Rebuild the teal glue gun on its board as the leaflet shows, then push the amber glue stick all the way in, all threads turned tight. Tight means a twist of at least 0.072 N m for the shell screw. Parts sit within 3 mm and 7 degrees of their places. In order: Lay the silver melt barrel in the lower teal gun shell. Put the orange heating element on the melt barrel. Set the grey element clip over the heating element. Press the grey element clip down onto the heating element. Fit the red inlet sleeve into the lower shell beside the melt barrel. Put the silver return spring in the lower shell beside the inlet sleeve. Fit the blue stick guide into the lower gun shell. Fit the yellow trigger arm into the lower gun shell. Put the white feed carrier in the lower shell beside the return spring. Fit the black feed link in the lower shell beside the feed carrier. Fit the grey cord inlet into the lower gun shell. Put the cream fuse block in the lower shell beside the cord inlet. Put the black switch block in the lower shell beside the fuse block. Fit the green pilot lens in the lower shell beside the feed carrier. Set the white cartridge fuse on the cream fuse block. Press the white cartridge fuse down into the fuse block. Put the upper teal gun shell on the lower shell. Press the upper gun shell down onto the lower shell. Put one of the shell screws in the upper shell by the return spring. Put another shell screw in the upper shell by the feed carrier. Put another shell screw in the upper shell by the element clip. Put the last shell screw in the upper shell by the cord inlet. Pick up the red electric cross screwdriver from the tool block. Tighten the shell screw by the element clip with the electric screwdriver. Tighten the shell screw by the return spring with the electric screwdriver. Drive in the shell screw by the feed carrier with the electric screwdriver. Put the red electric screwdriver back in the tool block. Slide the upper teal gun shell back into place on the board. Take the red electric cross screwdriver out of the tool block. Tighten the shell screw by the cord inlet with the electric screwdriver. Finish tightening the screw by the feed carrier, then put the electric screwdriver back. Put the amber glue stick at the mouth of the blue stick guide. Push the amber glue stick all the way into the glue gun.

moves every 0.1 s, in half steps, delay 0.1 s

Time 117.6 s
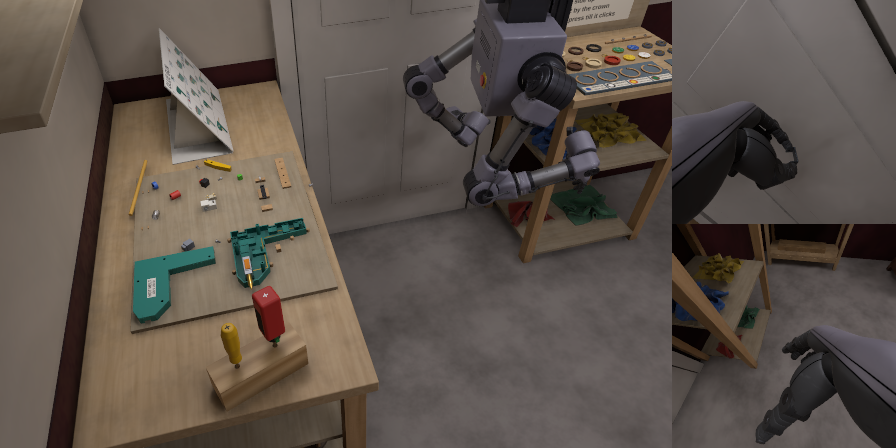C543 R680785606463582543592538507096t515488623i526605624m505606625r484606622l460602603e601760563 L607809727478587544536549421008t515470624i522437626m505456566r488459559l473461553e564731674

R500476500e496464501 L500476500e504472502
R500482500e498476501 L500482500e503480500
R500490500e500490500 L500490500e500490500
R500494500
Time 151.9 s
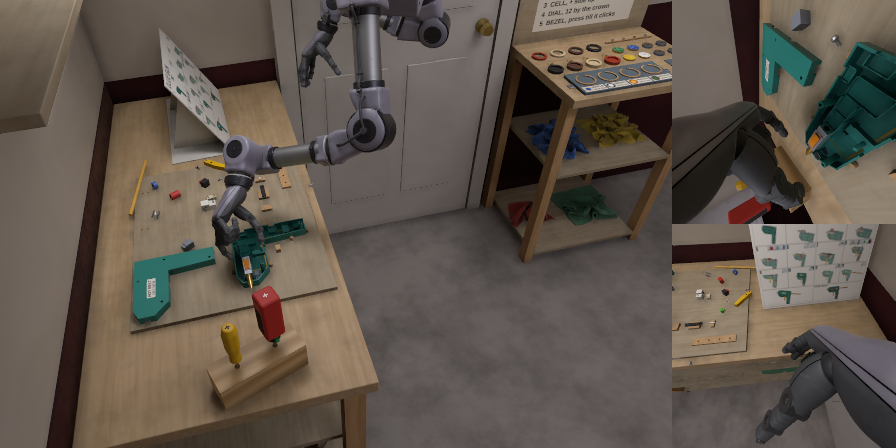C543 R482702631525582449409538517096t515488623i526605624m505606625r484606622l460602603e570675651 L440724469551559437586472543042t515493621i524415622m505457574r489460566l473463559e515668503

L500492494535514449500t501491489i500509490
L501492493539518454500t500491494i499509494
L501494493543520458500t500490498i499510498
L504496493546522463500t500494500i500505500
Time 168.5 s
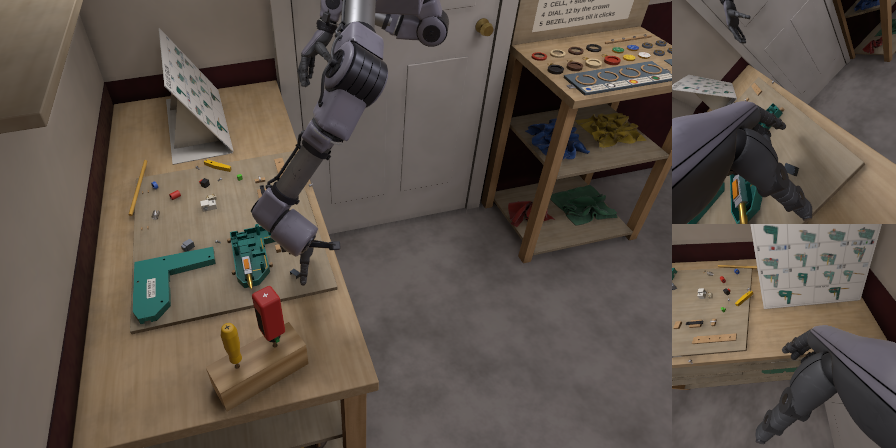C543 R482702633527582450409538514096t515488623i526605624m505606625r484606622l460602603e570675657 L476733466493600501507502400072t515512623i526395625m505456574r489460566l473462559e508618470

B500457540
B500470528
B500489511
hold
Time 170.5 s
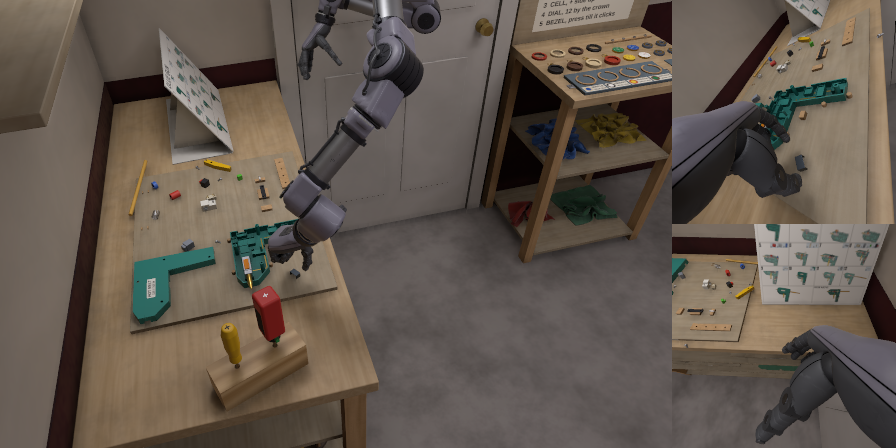C543 R483702645532582453408538503096t515488623i526605624m505606625r484606622l460602603e567675678 L468733465500600501587500451027t515483624i523424626m505456574r489460566l473462559e525625487

Lt500499500
Li500503500
L500500500t500499500
hold
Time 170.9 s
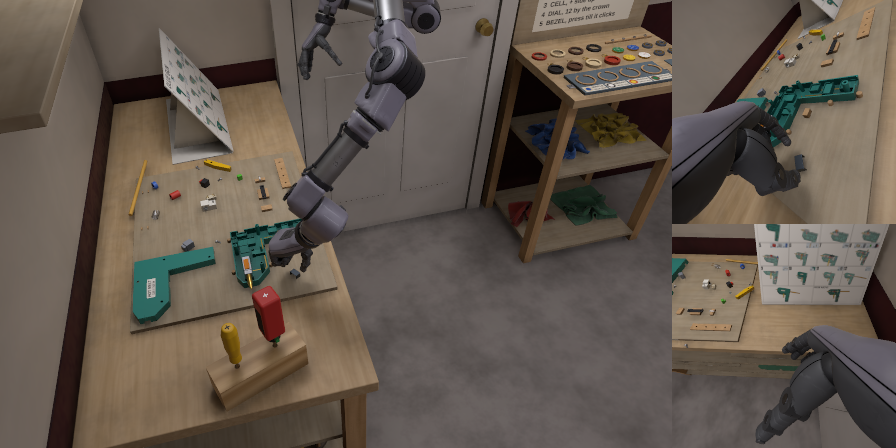C543 R483702645532582453408538503096t515488623i526605624m505606625r484606622l460602603e567675678 L467735465499600501590501456021t515479624i523430626m505456574r489460566l473462559e525626488

Lt500498500
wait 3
L500514500
L501528499500498500500
L501530501
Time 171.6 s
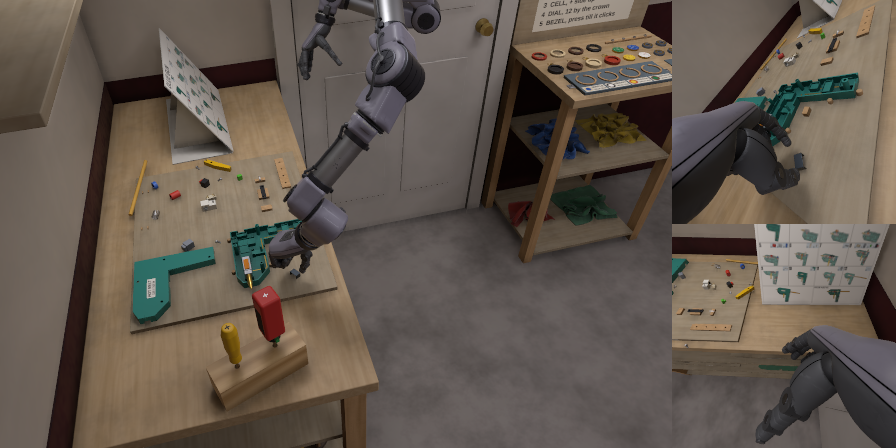C543 R483702645532582453408538503096t515488623i526605624m505606625r484606622l460602603e567675678 L467737464499600501590502456020t515478624i523430626m505456574r489460566l473462559e526628488

L500524500
L500518500
L500514500
hold
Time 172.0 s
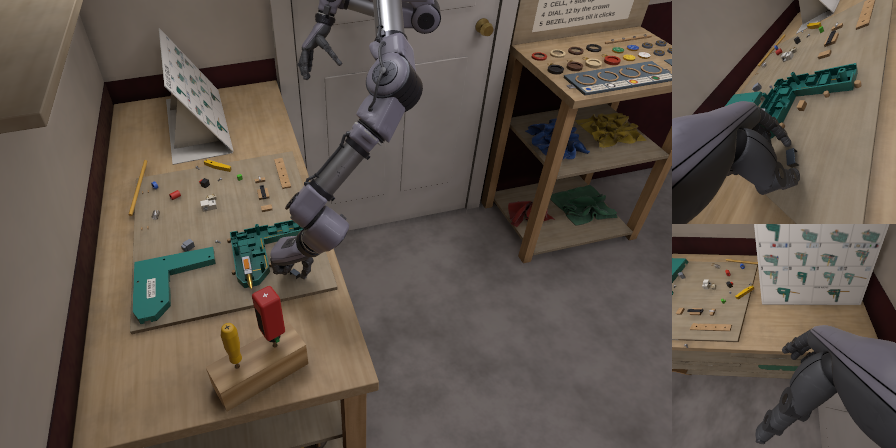C543 R483702645532582453408538503096t515488623i526605624m505606625r484606622l460602603e567675678 L468742465499600501590502456020t515478624i523430626m505456574r489460566l473462559e526635492

hold
L500500500
hold
Lt500499500i500503500
Lt500495500i500506500
hold
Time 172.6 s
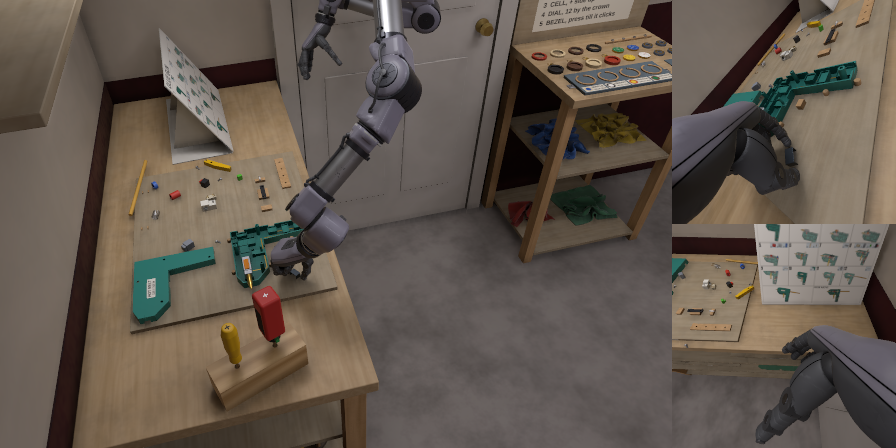C543 R483702645532582453408538503096t515488623i526605624m505606625r484606622l460602603e567675678 L468742465499600501590501456019t515478624i522430626m505456574r489460566l473462559e525636492

Lt500495500i500506500
Lt500496500i500506500
Lt500496500i500506500
Lt500494499i499507498
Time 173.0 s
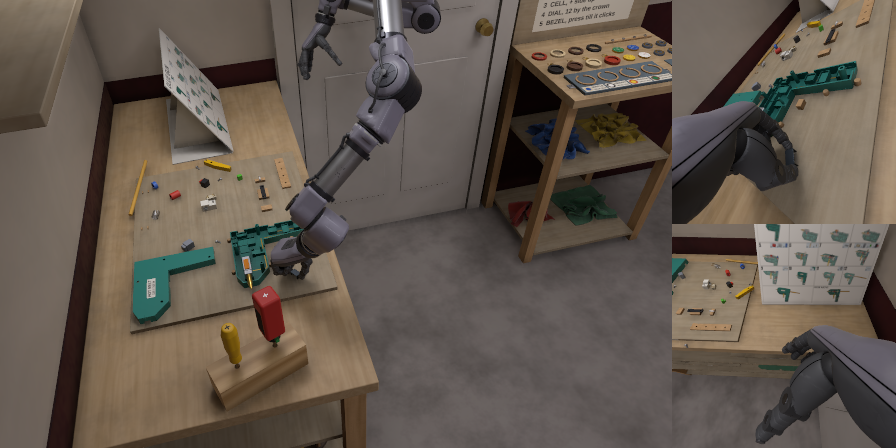C543 R483702645532582453408538503096t515488623i526605624m505606625r484606622l460602603e567675678 L467742465499600501590501456010t515472625i522437626m505456574r489460566l473462559e525636492

Lt502481494i499519492m500500497r500500497l500500498
Lt504469487i498529484
Lt505466484i498532482m500500497r500500497l500500497
Lt506466485i497533482m500500497r500500497
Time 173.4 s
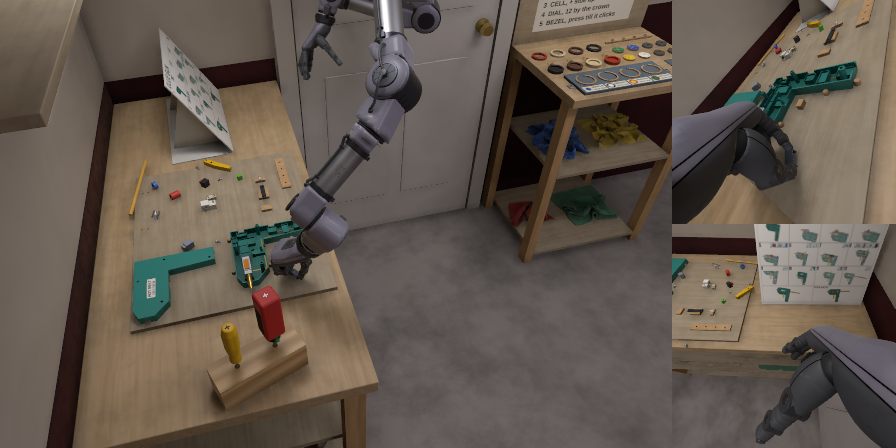C543 R483702645532582453408538503096t515488623i526605624m505606625r484606622l460602603e567675678 L468742465499600501590501456007t513470624i522440625m505456572r489460564l473462558e525636492

Lt508466485m500500497r500500497l500500498
Lt510467486m500500497r500500497l500500498
Lt511467486m500500497r500499497l500500498
hold
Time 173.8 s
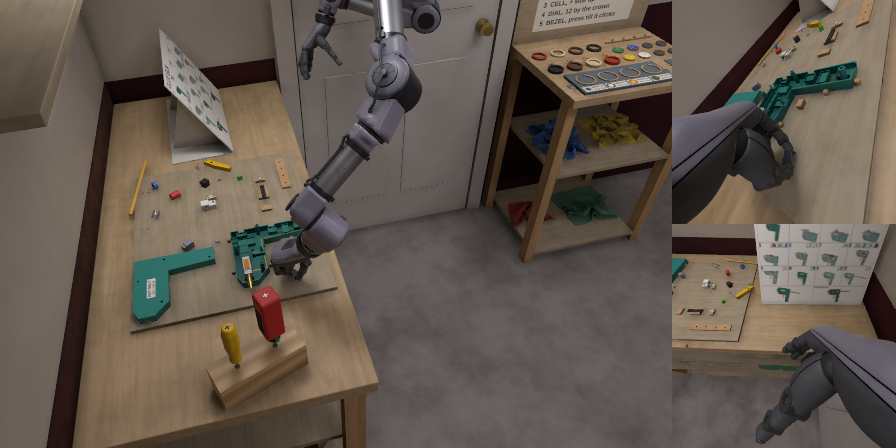C543 R483702645532582453408538503096t515488623i526605624m505606625r484606622l460602603e567675678 L468742465499600501590501456005t510469623i522441625m505456568r489460560l473462555e525636492

L500498500t512467485m500500497r500499497l500499498
L500492500
L500484500
L500476497m500499498r500499499l500499499
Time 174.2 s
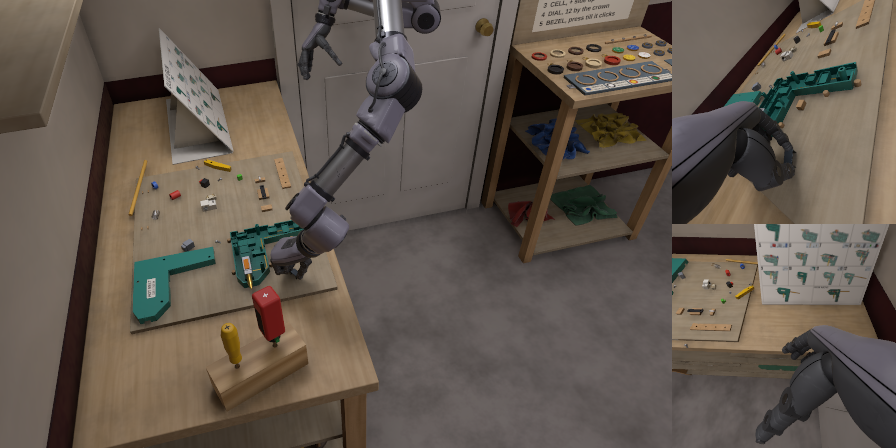C543 R483702645532582453408538503096t515488623i526605624m505606625r484606622l460602603e567675678 L467741465499600501590502456006t512469624i522440625m505456565r488459557l473462553e526635492

L500472500
L500482500
L500494500r500499500l500499499
hold
